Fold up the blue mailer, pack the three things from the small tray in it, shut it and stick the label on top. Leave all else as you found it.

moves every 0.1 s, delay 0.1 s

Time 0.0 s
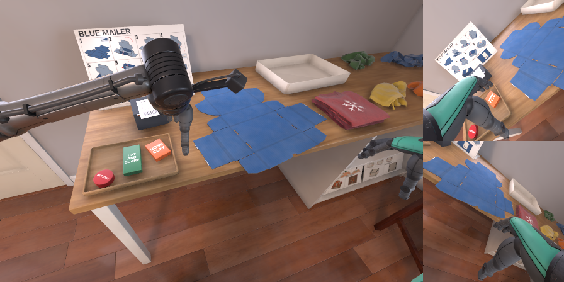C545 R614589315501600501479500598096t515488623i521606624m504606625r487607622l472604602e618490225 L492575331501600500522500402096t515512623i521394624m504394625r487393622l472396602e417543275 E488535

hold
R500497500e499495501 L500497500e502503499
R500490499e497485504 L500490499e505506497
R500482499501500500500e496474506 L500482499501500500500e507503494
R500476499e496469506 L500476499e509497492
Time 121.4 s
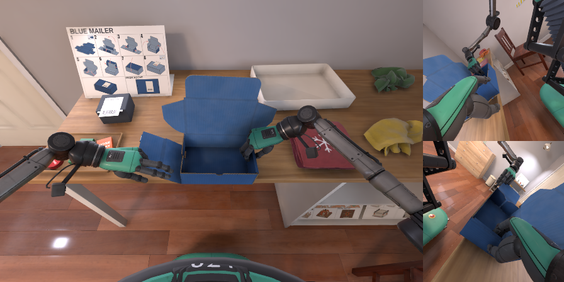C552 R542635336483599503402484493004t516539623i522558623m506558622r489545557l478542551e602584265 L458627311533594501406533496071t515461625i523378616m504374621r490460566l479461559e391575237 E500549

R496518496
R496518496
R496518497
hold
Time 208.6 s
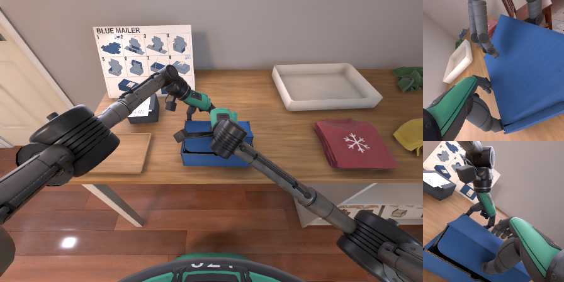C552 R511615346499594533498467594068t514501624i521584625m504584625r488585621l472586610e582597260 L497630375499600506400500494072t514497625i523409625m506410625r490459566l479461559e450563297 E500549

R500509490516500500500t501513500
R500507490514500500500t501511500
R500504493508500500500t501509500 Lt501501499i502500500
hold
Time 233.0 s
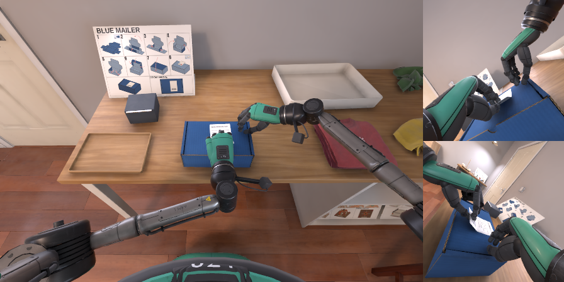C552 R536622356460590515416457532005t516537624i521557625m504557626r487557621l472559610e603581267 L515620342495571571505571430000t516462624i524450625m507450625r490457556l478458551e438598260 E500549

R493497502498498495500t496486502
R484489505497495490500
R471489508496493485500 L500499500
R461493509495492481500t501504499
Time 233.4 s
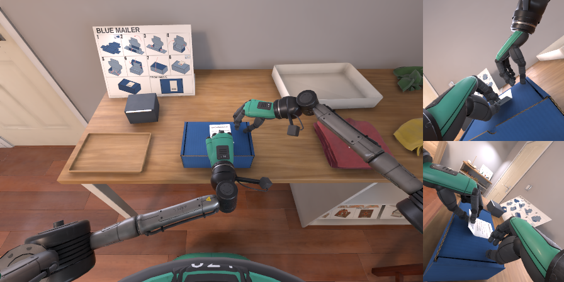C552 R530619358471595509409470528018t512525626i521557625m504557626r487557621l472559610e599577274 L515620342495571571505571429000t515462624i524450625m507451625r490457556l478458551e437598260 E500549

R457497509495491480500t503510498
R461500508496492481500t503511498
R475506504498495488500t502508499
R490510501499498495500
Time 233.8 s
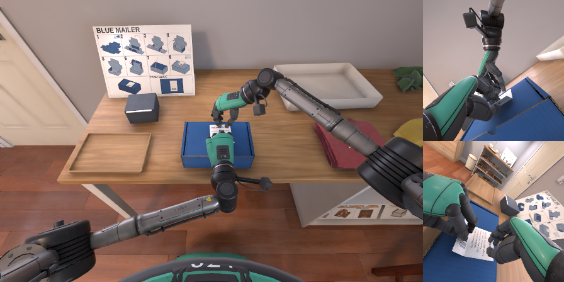C552 R515620361496600501402495519007t515535624i521557625m504557626r487557621l472559610e585571288 L515620342495571570505571429000t515462624i524451625m507451625r490457556l478458551e438598259 E500549

R499508500
hold
hold
hold
R500501500
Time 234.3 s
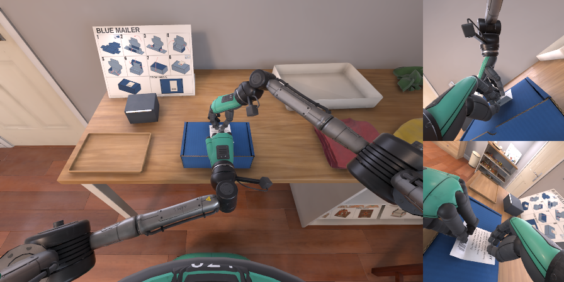C552 R515622361496600501402496519005t515537624i521557625m504557626r487557621l472559610e583571288 L515620342495571570505571429000t515462624i524451625m507451625r490457556l478458551e438598260 E500549

R500503500
R500505499
R500506499
Rt500499500
hold
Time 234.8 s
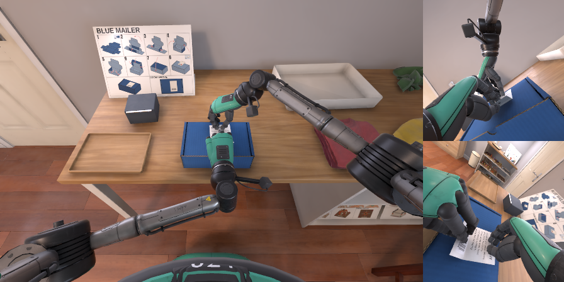C552 R515623361496600501402496519005t515537624i521557625m504557626r487557621l472559610e583571289 L515620342495571571505571429000t515462624i524451625m507451625r490457556l478458551e438598260 E500549

hold
R500505499
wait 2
Lt501495498i499503499m499502499
Lt499500500i500501500m500501500
Lt500501500i500499500m500499500
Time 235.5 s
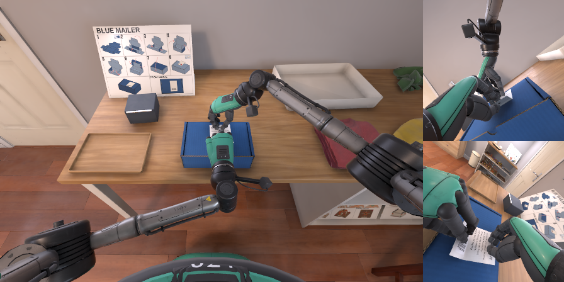C552 R515623361497600501402496519005t515537624i521557625m504557626r487557621l472559610e583571289 L515620342495571571505571429000t515463624i524451625m507450625r490457556l478458551e438598260 E500549

Rt500499501 Lt500501500i500497500m500498500
Lt500502500i501494501m500497500
Lt500503500i500496500m500496500
Lt500509500i500488501m500488500r500502504l500501503
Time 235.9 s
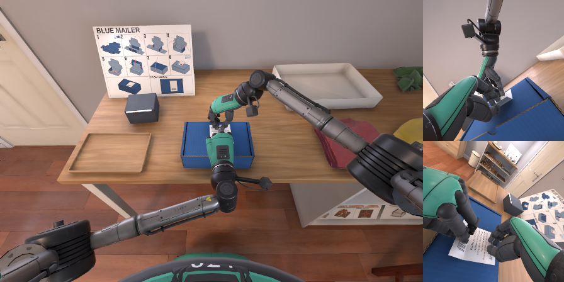C552 R515622361496600501402496519005t515537625i521557625m504557626r487557621l472559610e583571289 L515620342495571571505571429004t515465624i525446626m507448625r490457556l478458551e438598260 E500549

Lt500513500i500486501m500486500
Lt500513499i500490500r500502507l501502506
Rt500498500 Lt500511499r500501505l500501503
Lr500500504
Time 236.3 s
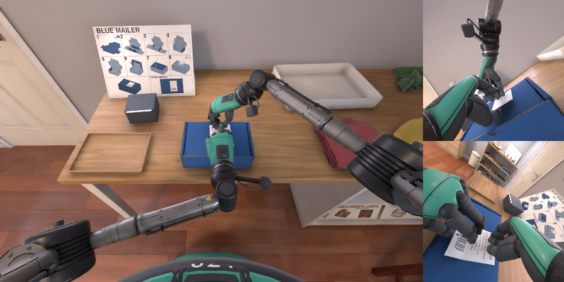C552 R515622361497600501402496519005t516537625i521557625m504557626r487557621l472559610e583571289 L515620342495571571505571430025t516474623i524435626m507434625r490459562l479460556e438598260 E500549

Rt499498500 Lt499509500i499499500r500500502l500500502
Lr500500502
Lt499508501r500500502
Ll500500502
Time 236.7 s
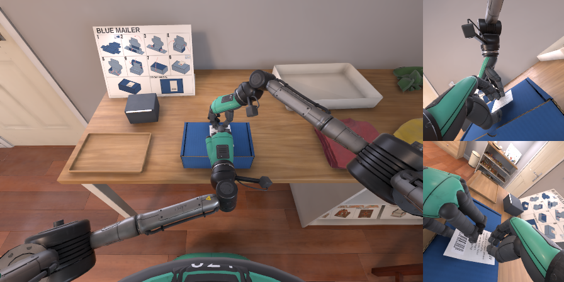C552 R515623361496600501402496519005t516537624i521557625m504557626r487557621l472559610e583571289 L515620342495570571505571430028t515477623i523434626m507434625r490459565l478460558e438598260 E500549

Rt498498501 Lt499507502r500500501
Lt499506502
Ll501501501
L500502498
L499502492t500505501
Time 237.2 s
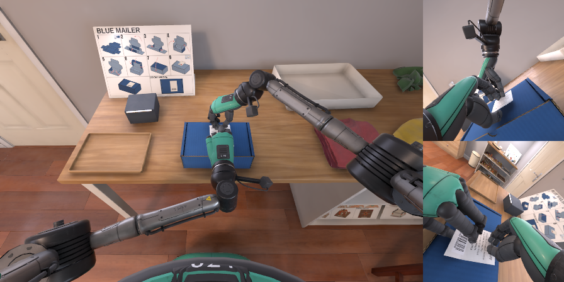C552 R515623361496600501402496519005t515537624i521557625m504557626r487557621l472559610e583571289 L515620342495570571505571430028t515477624i523434626m507434625r490460566l478461560e438598260 E500549

L499501486
Rt499497501 L499499483498502500500
L498495482497505500500t500503501
L496488485494510501500e476494499
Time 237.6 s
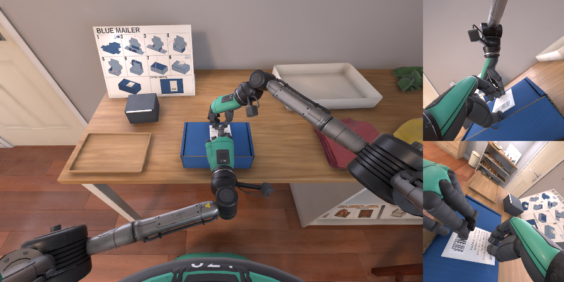C552 R515623361496600501402496519005t515537625i521557625m504557626r487557621l472559610e583571289 L515619336497572570503570428031t515479625i523434626m507434625r490460566l479461560e434599257 E500549

L496483488492513501500t500500501e472490503
L498488494495509500500t500495500
L499496499t500493499
R501506500 Lt500493499
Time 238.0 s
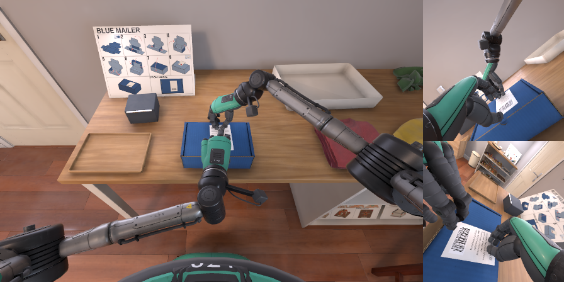C552 R515622361496600501402496519006t515537625i521557625m504557626r487557621l472559610e583571289 L515614331506577564493564424030t515479626i523434626m507434625r490460566l479461560e427596258 E500549

hold
R501504500t498497500 L499501503498501500500
R504495499500501502500 L495504508494505501500
R510486498501503506500 L492506512489510503500
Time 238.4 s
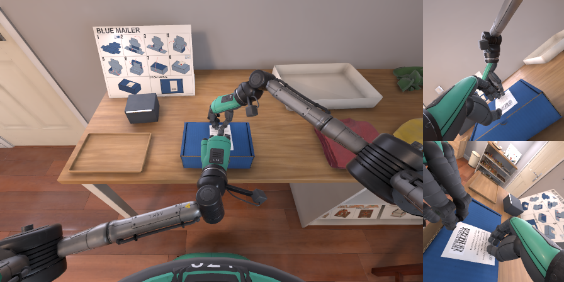C552 R515622361496600501402496519006t515536625i521557625m504557626r487557621l472559610e584571288 L514614332506578562491562422024t515473625i523434626m507434625r490460566l479461560e425595258 E500549

R524487494503506514500t501500500 L491506514487512503500
R537495489505508519500t501502500 L492506513487512503500
R545500487506509521500 L492507513487512503500
R543502488506509520500 L492506512489511502500
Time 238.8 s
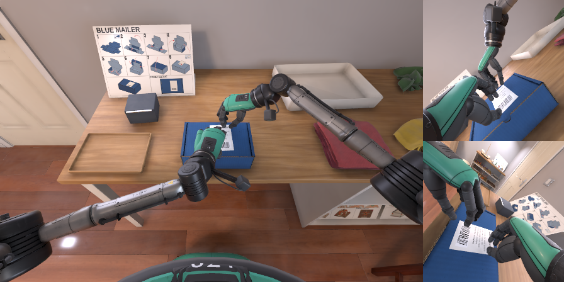C552 R525618358476597508407475527007t514535625i521557625m504557626r487557621l472559610e599577274 L511618337511589545474546415024t515473625i523434626m507434625r490460566l479461560e417588263 E500549

R530508492504507514500 L495503508493507501500
R515512495501503507500
R506513497 L499500500
R502511499
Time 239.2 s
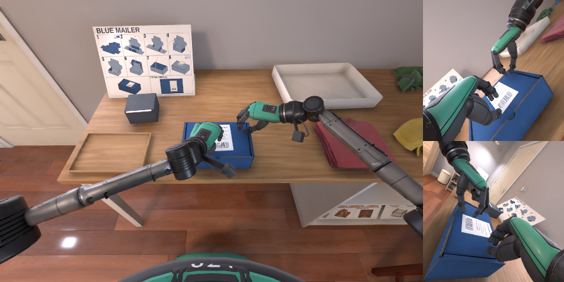C552 R536621355461591515415458532006t514536625i521557625m504557626r487557621l472559610e604581265 L509619339514592536466538414024t515473625i523434626m507434625r490460566l479461560e415586266 E500549

R501507499500500500500
Rt500498500
Rt500496501
hold
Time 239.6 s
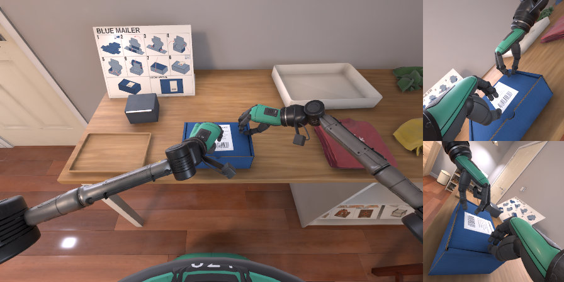C552 R536622355460591515415458532002t515540623i521557625m504557626r487557621l472559610e603581265 L509619339513592536467539414024t515473625i523434626m507434625r490460566l479461560e414586266 E500549

Rt500494501
Rt500493502
L499500500
Rt500492502 L499499500
Rt500492502
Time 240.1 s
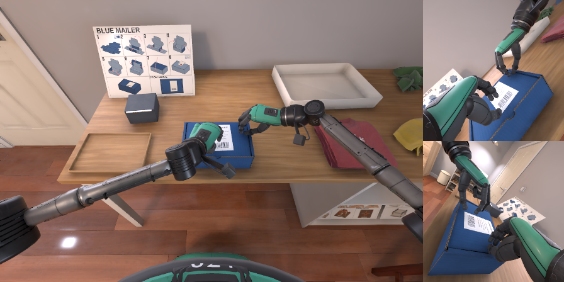C552 R536622355460591515415458532003t515540623i521557625m504557626r487557621l472559610e603581265 L509619339514592536467539414024t515473625i523434626m507434625r490460566l479461560e414586266 E500549

Rt500491502
hold
Rt500491503
Rt500490503 Lt506497500i501494500m499499500
Lt530483496i502478501m500483504r500503506l500500502
Lt548465483i503450492m500461504r498491535l499499517
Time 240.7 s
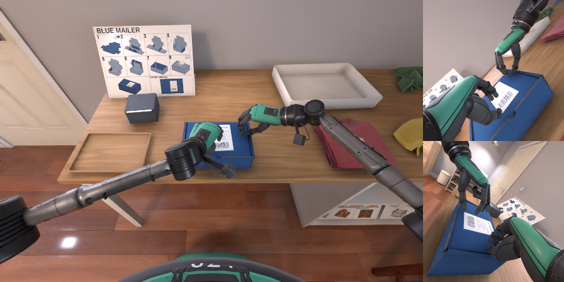C552 R536622355460590515416457532004t515539624i521557625m504557626r487557621l472559610e603581265 L509619339514592536467539414026t523470625i524427626m506430626r490460567l479461560e414586266 E500549

Rt501489502 Lt545448467i503433474m499432489r494447554l491474541
Lt519442456i501447472m498430473r492403531l480432534
Lt496454464r494404498l480419508
Rt500488503 Lt488473478i500490490l485441487
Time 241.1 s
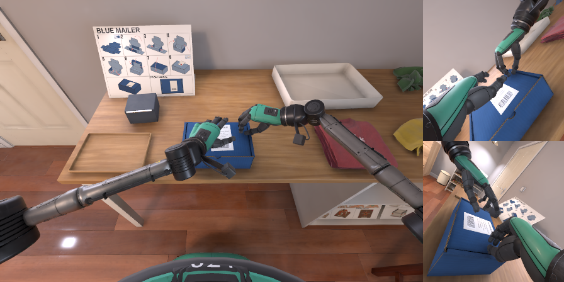C552 R536622355460590515416457532004t515538624i521557625m504557626r487557621l472559610e603581265 L509619339514592536467539414036t567408582i527361601m505353608r483376614l462403602e414586266 E500549

Lt490489492i500496496m499494494l498478487
Lt494497499r500494494l502493494
Rt500488503 L500511501t497499500l502496496
L500527503500499500500t498499500e504505496
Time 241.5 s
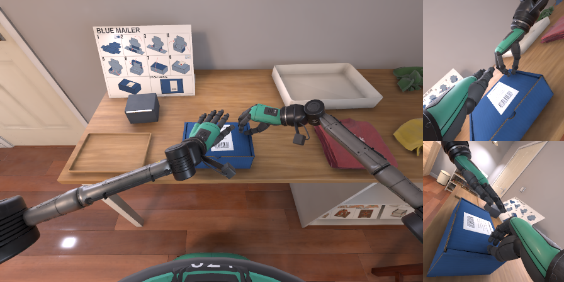C552 R536622355460590515416457532004t515538624i521557625m504557626r487557621l472559610e603581265 L509621339514592536467539414030t556397575i527356597m504347602r482355598l460378587e415586265 E500549

Rt500487502 L499536504e506507495
L499536503500499500500e508509494
L500530502500499500500e507508494
L500523501t501500500
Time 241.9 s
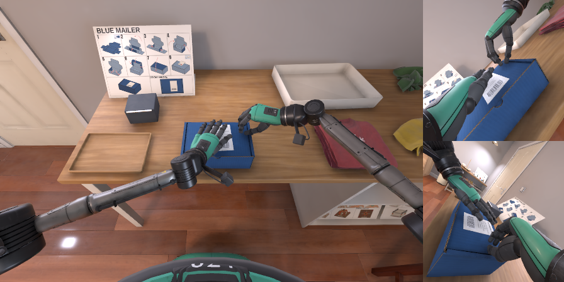C552 R536622355460590515416457532005t515538624i521557625m504557626r487557621l472559610e604581265 L508635340513592536468539413030t556396575i527356597m504347602r482355597l460377585e418589263 E500549

Rt500487503 L500513501
Rt500487503 Lt501500500
Lt497499500
Rt500486503
Lt501500500
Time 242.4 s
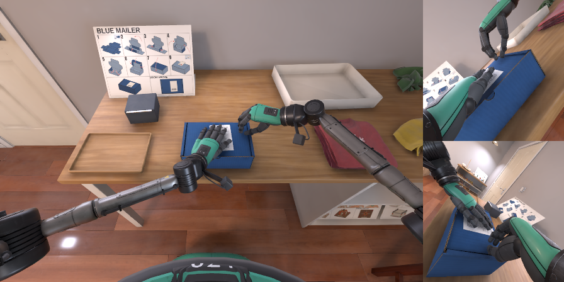C552 R536622355460590515416457532005t515537624i521557625m504557626r487557621l472559610e603581265 L508639341513592537468539413029t554396575i527357597m504346602r482355597l460377585e419590262 E500549

L500501500t501500500
L500503500
L500504500t501500500
L500504500
Rt500486502 L501504496
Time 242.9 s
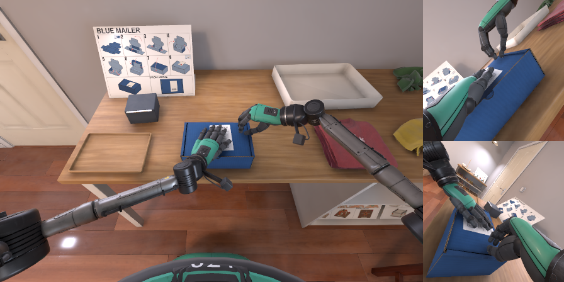C552 R536622355460590515416457532005t515537625i521557625m504557626r487557621l472559610e604581265 L508640341513592537468539414031t557396574i527356596m504345601r482354597l460377585e419591262 E500549

L501504488t499500500
Rt500485502 L501503482t498499500
L501503480i500502502m501503503r500501500
L501503480t499500500
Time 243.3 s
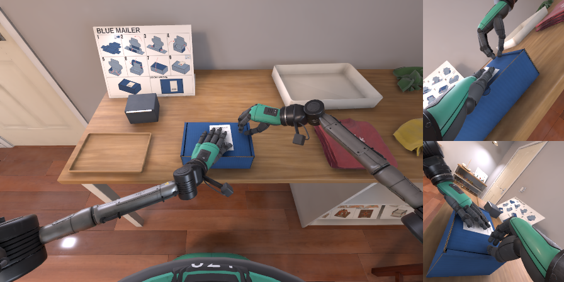C552 R536622355460590515416457532005t515537624i521557625m504557626r487557621l472559610e603581265 L509640335513592537469540414032t557397574i526355595m504345600r482354596l460377585e418592258 E500549

L501504479i500502503m501504504r500502502
L501504479i501503503
L501504480t500499500
Rt500486503 L501504480
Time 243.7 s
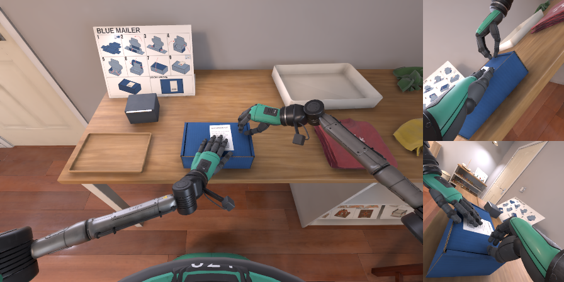C552 R536622355460590515416457532006t515537624i521557625m504557626r487557621l472559610e603581265 L509640327513592538469540414031t556397574i527356596m504345600r482354596l460377585e416593253 E500549

L501504479m501504505
Rt501487503 L501504479i500503504r501502502
L501504480t501500500r501502503
L501504485t501500500i500503504m501505506
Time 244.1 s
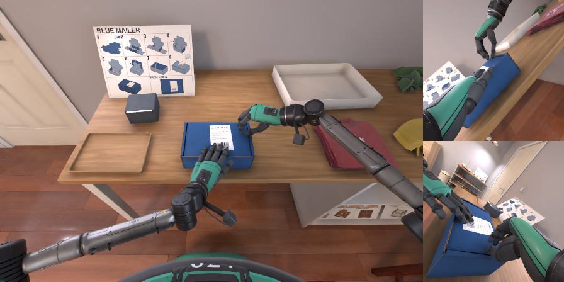C552 R536622355460590515416457532005t515537624i521557625m504557626r487557621l472559610e603581265 L509641319513592538469540414030t556396574i527356596m504345600r482355596l460377585e415594249 E500549

L500504492
Rt500487502 L500504497t498500500m501505506
Lt500501500r500501502
R500500501500500500500 Lt499500500m501506506
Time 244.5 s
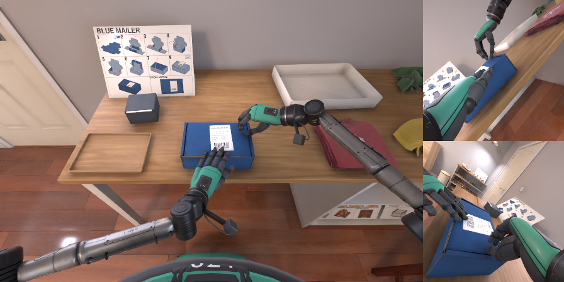C552 R536622355460590515416457532005t515537624i521557625m504557626r487557621l472559610e603581265 L509641316513591538469540414030t555396574i527356596m504346601r483354597l460377585e415594248 E500549

Lm501505506r500501501
Li501504504m501506506r500502502
Rt499493501 Lm501506506
R501503499t499494501 Lm501505506r500502502
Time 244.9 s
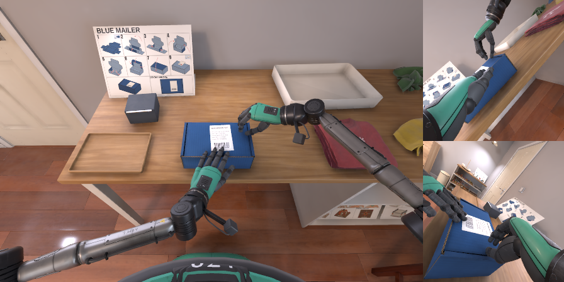C552 R536621355460590515416457532010t516532625i521557625m504557626r487557621l472559610e603581265 L510641316513591538469541414030t555396574i527357597m504346602r483355598l460377585e415594247 E500549

R500500500500500500500t499495501 Lm501505506r500501500
Rt499496501
Rt499498501 Lr500501499
Rt499500500 Li501502502m501506505r500500499
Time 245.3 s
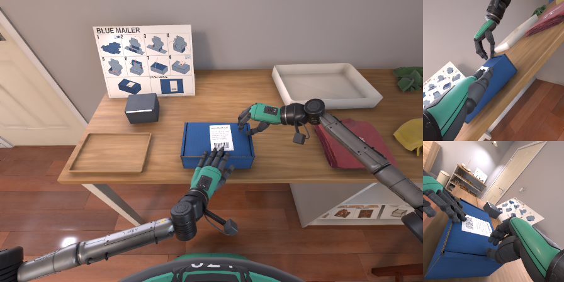C552 R536621355460590515416457532011t516531625i521557625m504557626r487557621l472559610e603581265 L510640316514591539469541414029t555396574i527357597m504347602r482356599l460377585e415594247 E500549

R500500500t498501500 Lr500500499
Rt498502500 Lm501504504r500500497
Rt499503500 Lm501505505r500499496
Rt500504499 Lm501506506r500498496
